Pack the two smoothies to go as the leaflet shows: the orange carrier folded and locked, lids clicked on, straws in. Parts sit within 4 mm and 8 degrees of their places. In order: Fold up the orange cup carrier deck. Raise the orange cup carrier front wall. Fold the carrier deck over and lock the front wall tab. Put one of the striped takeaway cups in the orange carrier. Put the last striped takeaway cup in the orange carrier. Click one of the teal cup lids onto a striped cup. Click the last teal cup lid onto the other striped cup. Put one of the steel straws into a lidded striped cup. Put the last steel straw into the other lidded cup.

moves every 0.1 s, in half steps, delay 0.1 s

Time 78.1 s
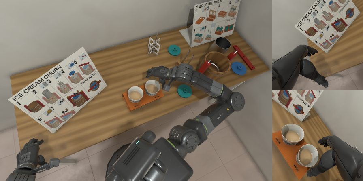C565 R544697357500600500426500567091t515495624i521598625m504603626r487603622l472602603e632679320 L414689259500600500549500413096t515512623i521396625m504394625r487393621l472396602e403670168

R582498510500534500500t500512500i500488500m500489500r500488500
R590500512500538500500t500510500i500489500m500488500r500488500l500496502
R590498512500538500500t500505500i500495500m500488500r500488500l500493503
R592498514498538499500t500506500i500495500m500488500r500489500l500489503e514534452
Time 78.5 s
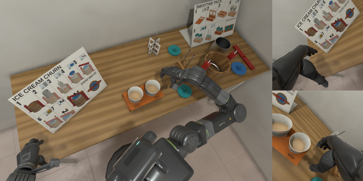C565 R563697359499600500446499584062t515509625i521583626m504587625r487587622l472595607e637687308 L414689259500600500549500413096t515512623i521396625m504394625r487393621l472396602e404670168

R590500513499538497500i500496500m500495500r500495500l500489502e513534453
R590502513501538498500m500496500r500497500e511530453
R590508513501538498500t500499500i500499500m500499500l500496500e509524452
R586524512498538499500t500507499i500496499m500497499e509526447
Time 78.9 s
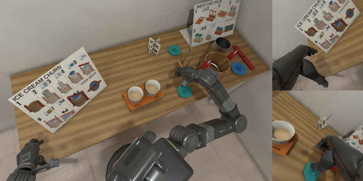C565 R583698362499600500472500596053t515512625i521580626m504581625r487581622l472583609e640694297 L414689259500600500549500413096t515512623i521396625m504394625r487393621l472396602e403670168

R580540511498538499500t500501500i500499500m500499500r500499500e505528446
R570562510501534498500t500505500i500497500m500498500e501528440
R553576507501528498500t500499500i500501500m500500501e503524436
R533570505501520498500i500501500e498522454
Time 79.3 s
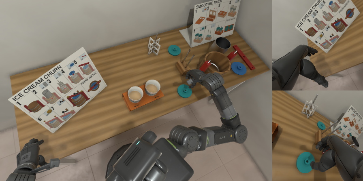C565 R598710364499600500497500600047t515516624i521577625m504579625r487580622l472582609e640699285 L414689259500600500549500413096t515512623i521396625m504394625r487393621l472396602e403670168

R518550503501512498500
R506526502501506498500
Rm500500499
R497498501500500500500
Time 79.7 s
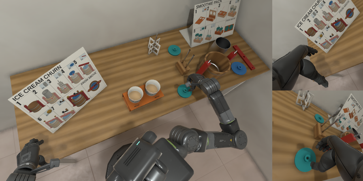C565 R600718364500600500503500600050t515515624i521579625m504579626r487580622l472582609e640701281 L414689259500600500549500413096t515512623i521396625m504394625r487393621l472396602e403670168

hold
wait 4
R497498503
hold
hold
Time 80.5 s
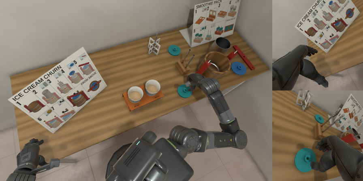C565 R600717364500600500502500600050t515515624i521579625m504579625r487580622l472582609e640701281 L414689259500600500549500413096t515512623i521396625m504394625r487393621l472396602e403670168

hold
R496514498
R495528496
R495540496
R496546498
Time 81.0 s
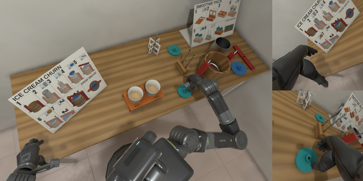C565 R600721364500600500503500600050t515515624i521579625m504579625r487580622l472582609e640702278 L414689259500600500549500413096t515512623i521396625m504394625r487393621l472396602e403670168

R496544498e504490480
R498534499e504488484
R497526501e505488489
R497520501e503490493
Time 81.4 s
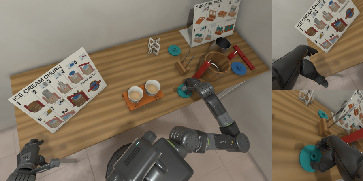C565 R599730364500600500502500600050t515515624i521579625m504579625r487580622l472582609e641700275 L414689259500600500549500413096t515512623i521396625m504394625r487393621l472396602e403670168

R500512500e502494494
R500504500e502496496
hold
Rt499499500
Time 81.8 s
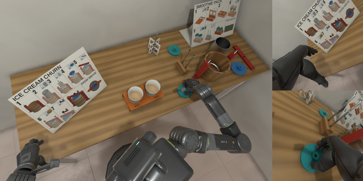C565 R599732363500600500502500600049t515515624i521579625m504579625r487580622l472582609e641699274 L414689259500600500549500413096t515512623i521396625m504394625r487393621l472396602e403670168

Rt499502500i500497500m500498500r500497500l500497500
Rt500508500i500492500m500492500r500492500l500492500
Rt500512500i500488500m500489500r500488500l500488500
Ri500488500m500489500r500488500l500488500
Rt500511500i500488500m500489500r500489500l500489500
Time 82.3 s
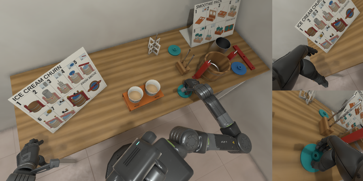C565 R599732363499600500502500600035t515522624i521572626m504571625r487570622l472572609e641699274 L414689259500600500549500413096t515512623i521396625m504394625r487393621l472396602e403670168

R499504502t500501500i500494500m500496500r500495500l500495500
Rt500498499i500493499m500495500r500496500l500496500
Rt500508498m500499500r500496500l500497500
Rt502523493i500489496m500495498
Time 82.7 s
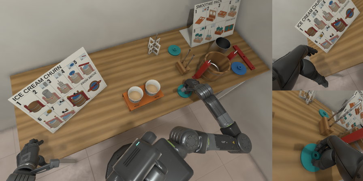C565 R599732364499600500502500600026t515523624i521564625m504563625r487562622l472564609e641698274 L414689259500600500549500413096t515512623i521396625m504394625r487393621l472396602e403670168

Rt504537486i499483493m501493496
Rt504537484i499480492m501492496
Rt504535485i499479492m501491496r500499500l500499500
Ri499478491m500490496l500498500
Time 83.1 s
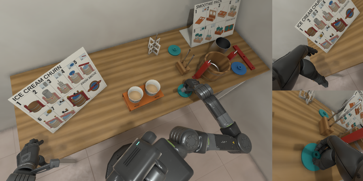C565 R599732364499600500503500600019t515529623i521564625m504562624r487559622l472562609e641699274 L414689259500600500549500413096t515512623i521396625m504394625r487393621l472396602e403670168

Rt505534486i498478492
Rt505533486
R497500501t505531488i498479493m501491497
R499482502t505529489i499482494
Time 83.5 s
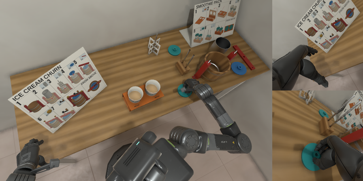C565 R599732364499600501502499600018t514529623i521564625m503562624r487558622l472560609e641699274 L414689259500600500549500413096t515512623i521396625m504394625r487393621l472396602e403670168

R499460502t505527490i499483494m501492497
R497440501t504519494i499485495m501493497e503492519
R492424499t503513497i499487496m500494498e504488528
R482408497500496500500t502513497m500495498e502482542
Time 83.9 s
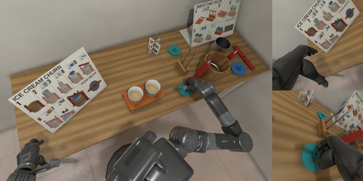C565 R599723363499600500503500600019t515529624i522564626m504562625r487558622l472560609e642696278 L414689259500600500549500413096t515512623i521396625m504394625r487393621l472396602e403670168

R470396494498492499500t502515496e502478557
R457392493500490500500t502518494i499487495e499470571
R444400490500490500500t503522493i499485495m501495498e495466580
R422418485498488499500t503525491i499484494m501494497
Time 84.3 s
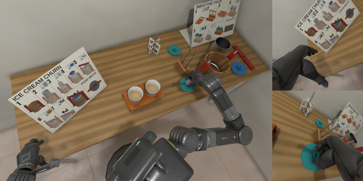C565 R592701362499600500497500600019t515528624i521564625m504561625r487558622l472560609e642691292 L414689259500600500549500413096t515512623i521396625m504394625r487393621l472396602e403670168

R404440480498486499500t503528490i499481493m501492497r500499500l500499500
R393466477498486499500r500498500l500498500
R387486475500488500500t504528490i498480493m500491497
R385496474500488500500t504527490
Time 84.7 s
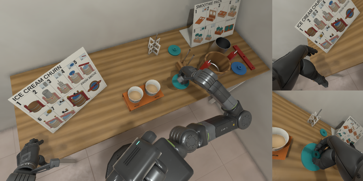C565 R572690357500600500488500599019t515529624i523563625m504562625r487557622l473558609e637680310 L414689259500600500549500413096t515512623i521396625m504394625r487393621l472396602e403670168

R383498475499486502500t504526491i497481494
R381498474499486502500t504524492i498483494m501492497
R383498473500486500500t504522493i499485495m501493497
R383498473500486500500t503519494i500486496m501494498
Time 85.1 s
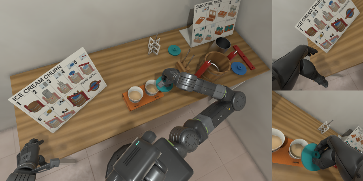C565 R547690352500600500478500598019t515528624i521564626m504561625r487556622l473558609e624669331 L414689259500600500549500413096t515512623i521396625m504394625r487393621l472396602e403670168

R385498474499486502500t502518495i499487496m501495498e401446582 Le498500499
R389498475499488502500t502516495i499488496e399450571
R401498478500490500500t502515496m500495498e399454555
R423500481500490500500t502515496i499487495
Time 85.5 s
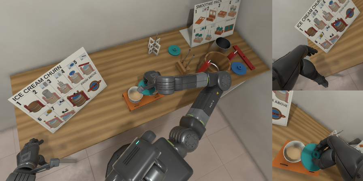C565 R523690346500600500469500595019t516528624i522564626m504561625r487556622l473558609e602659347 L414689259500600500549500413096t515512623i521396625m504394625r487393621l472396602e403670168

R449498487t502514496i499488496
R475498492m500496498
R494498498499498502500
Rt502516496
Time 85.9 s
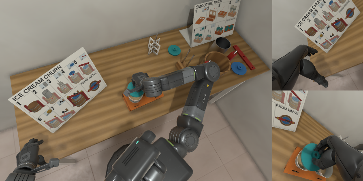C565 R513690344500600500466500594020t516527624i522563626m504561625r487556622l473558609e594656350 L414689259500600500549500413096t515512623i521396625m504394625r487393621l472396602e403670168

Rt502517496i499488496
Rt502517495m501496499
Ri498487496
hold
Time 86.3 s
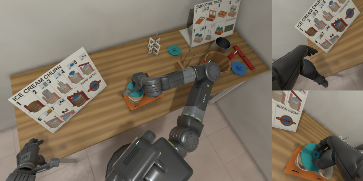C565 R513690344500600500465500594020t516528624i522563626m504561625r487556622l473558609e595657349 L414689259500600500549500413096t515512623i521396625m504394625r487393621l472396602e403670168

R503498499
Rt501516496
R503498499
hold
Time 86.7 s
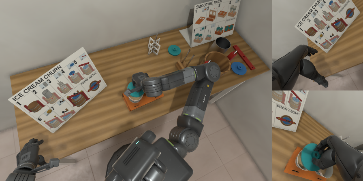C565 R514690344500600500465500594020t516528624i521563626m504561625r487556622l473558609e595657349 L414689259500600500549500413096t515512623i521396625m504394625r487393621l472396602e403670168

Rt501515496i500488496
R503508499m500496498
R505522498
R506536496
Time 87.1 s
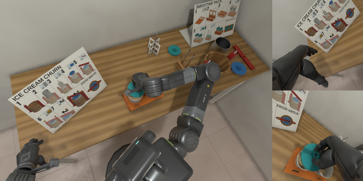C565 R514691344500600499465500594020t515527625i521563626m504561625r487556622l473558609e596658349 L414689259500600500549500413096t515512623i521396625m504394625r487393621l472396602e403670168

R505540498
R503536499499500502500
R501528498
R501522498
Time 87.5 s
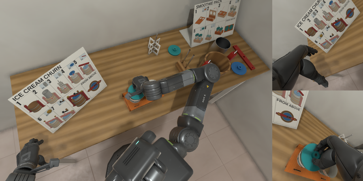C565 R514699343499600499465501594020t515527625i521563626m504561625r487556622l473558609e597661349 L414689259500600500549500413096t515512623i521396625m504394625r487393621l472396602e403670168

R500520500
R503520499i499490497
R503526499t503519494i499488496
R502532501t502522493m501495498
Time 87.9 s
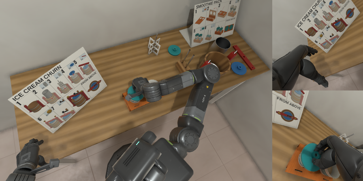C565 R514701343498600500465499594020t515527624i521563625m504561625r487556622l473558609e598662349 L414689259500600500549500413096t515512623i521396625m504394625r487393621l472396602e403670168

R502536501t503525492i499486496m501494498
R502538501t503527491i499485495
R504538502m500493497
R504536502
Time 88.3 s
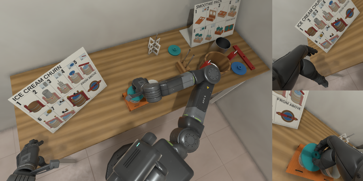C565 R514702343497600500465499594019t515528624i522563625m504561625r487556622l473558609e598663349 L414689259500600500549500413096t515512623i521396625m504394625r487393621l472396602e403670168

R504530502m500494497
R504522502
R504512500
R504506500
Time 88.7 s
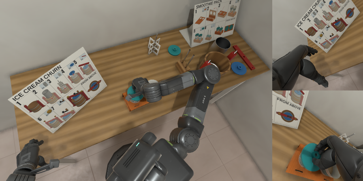C565 R514701343497600500465499594019t515528624i522563625m503561625r487556622l473558609e597663349 L414689259500600500549500413096t515512623i521396625m504394625r487393621l472396602e403670168

Rt503525492i499486496
Rt503524492
Rt503523493m501494498
Rt502522493i498486495
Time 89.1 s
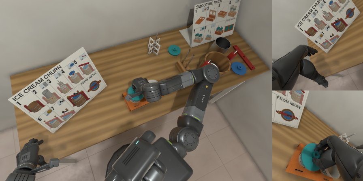C565 R514702343498600499465500594019t515529624i522563626m503561625r487556622l473558609e597663349 L414689259500600500549500413096t515512623i521396625m504394625r487393621l472396602e403670168

R502500501t502521494i498487496
R502496501t502520494
R502492501t503520494m501494498
R502490501t502519494
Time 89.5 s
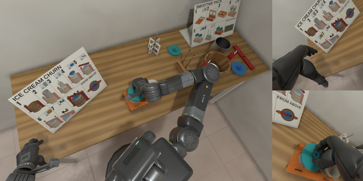C565 R514701343499600499465500594019t515529624i521564626m504562625r487556622l473558609e597662349 L414689259500600500549500413096t515512623i521396625m504394625r487393621l472396602e403670168

R500490500t502518495i499487496m500494498
Rt502517495
hold
Rm501495498
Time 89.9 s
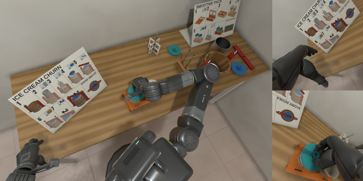C565 R514700343499600499465500594019t515528624i521564626m503561625r487556622l473558609e597662350 L414689259500600500549500413096t515512623i521396625m504394625r487393621l472396602e403670168

hold
R503494499t501512497i499490497m501496498
R503486499
Rt501513497
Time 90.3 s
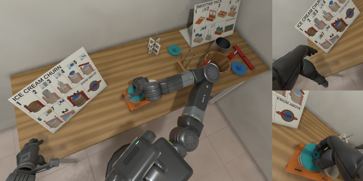C565 R515699343499600499465500594020t515528624i521564626m504562625r487556622l473558609e597661349 L414689259500600500549500413096t515512623i521396625m504394625r487393621l472396602e403670168

R500504500e503494499
R500516500t502515496
R502518501
R502518501
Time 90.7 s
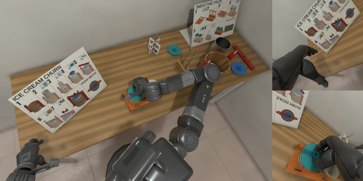C565 R514701343499600499465500594020t515528624i521564626m504562625r487556622l473558609e597661349 L414689259500600500549500413096t515512623i521396625m504394625r487393621l472396602e403670168

R501518498
R503524499t501517495i499488496m500495498
R502528501t501519494i499488496
R504532502t502523492i499486495m500495498
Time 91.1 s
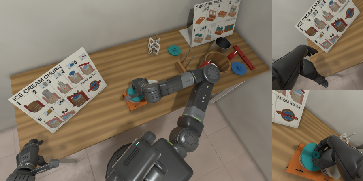C565 R514702343498600500465499594020t515528624i521563626m503561625r487556622l473558609e598662349 L414689259500600500549500413096t515512623i521396625m504394625r487393621l472396602e403670168

R504536502t503526491i499485495m501494498
R504538502t503527491i499484495
Rt503529490i499483495m501493498
R504534502
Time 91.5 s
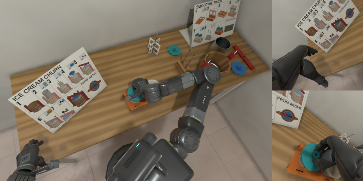C565 R514702343497600500465499594019t515528624i521563626m504561625r487556622l473558609e598662349 L414689259500600500549500413096t515512623i521396625m504394625r487393621l472396602e403670168

R504526502t503528490
R504516502
R504504500t503526491i500485495m501494497
R504500500t503525492i500486495m501495498
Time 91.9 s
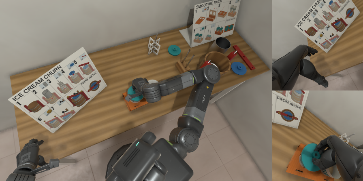C565 R514702343498600500465500594019t515528624i521563626m504561625r487556622l473558609e597662349 L414689259500600500549500413096t515512623i521396625m504394625r487393621l472396602e403670168

R504500500t502523493
Rt502522493i498487496
Rt501521494
Rt501520494
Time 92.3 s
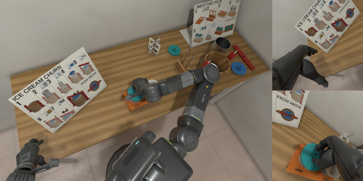C565 R514702343499600499465500594019t515528624i521564626m504561625r487556622l473558609e597662349 L414689259500600500549500413096t515512623i521396625m504394625r487393621l472396602e403670168

R502498501t501519494i499487496
R502494501i499488496m500495498
R502490501t501518495
R500486500
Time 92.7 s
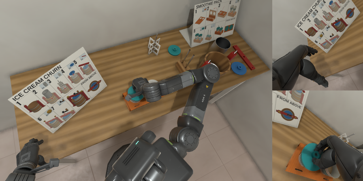C565 R515702343499600499465501594019t515529624i521564626m504562625r487556622l473558609e597662349 L414689260500600500549500413096t515512623i521396625m504394625r487393621l472396602e403670168

R500488500i499487496
hold
hold
hold
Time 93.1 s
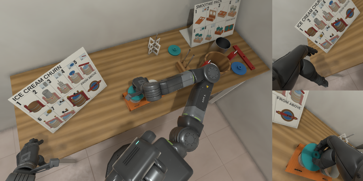C565 R514701343499600499465500594020t515528624i521564626m504562625r487556622l473558609e597661349 L414689259500600500549500413096t515512623i521396625m504394625r487393621l472396602e403670168

R501500498
R501506498
R500508500
R502508501
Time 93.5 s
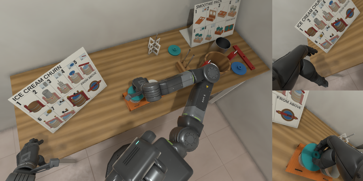C565 R514702343499600499465500594020t515528624i521564626m504562625r487556622l473558609e597662349 L414689259500600500549500413096t515512623i521396625m504394625r487393621l472396602e403670168

hold
hold
hold
Rt502517495i499489497
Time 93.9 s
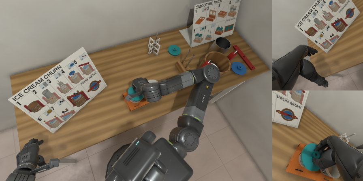C565 R514702343499600499465500594020t515528624i521564626m504562625r487556622l473558609e597662349 L414689259500600500549500413096t515512623i521396625m504394625r487393621l472396602e403670168

Rt501508498i500495499m500498499
Rt500499500i500501500m500501500
Rr500501500l500501500
Rt500499500i500502500m500502500r500502500l500502500
Rt500498500i500502500m500503500r500503500l500503500
Rt500496500i500504500m500504500r500505500l500505500
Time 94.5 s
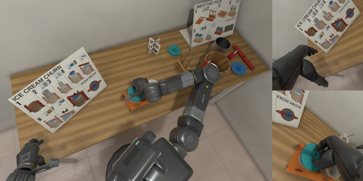C565 R514702343499600499465500594023t515526624i522565626m504563625r487558622l473559609e597662349 L414689259500600500549500413096t515512623i521396625m504394625r487393621l472396602e403670168

Rt500491500i499510499m500510500r500515500l500514500
Rt500488500i499514499m500511500r500513500l500514501
Rt500489500i499513499r500510500l500512500
Ri500504500r500507500l500507499
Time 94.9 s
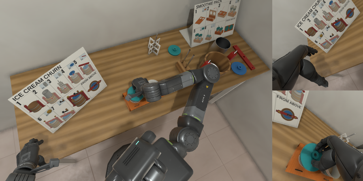C565 R514702343499600499465500594044t515517624i521577625m504574625r487571622l473573610e597662349 L414689259500600500549500413096t515512623i521396625m504394625r487393621l472396602e403670168

Rt500496499i500498500l500504499
hold
R500490500t500503500
R500476500t500507500m500499500
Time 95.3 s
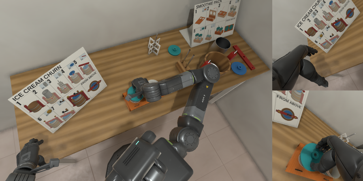C565 R515702343499600499465500594050t515512624i521578625m504576625r487577622l473579609e597662349 L414689259500600500549500413096t515512623i521396625m504394625r487393621l472396602e403670168

R500462500t501515499i500496500m500497499
R501456498t500501500i500500501m500501500
R503456499t500498500i501500500
R502458501t499495501i500501500
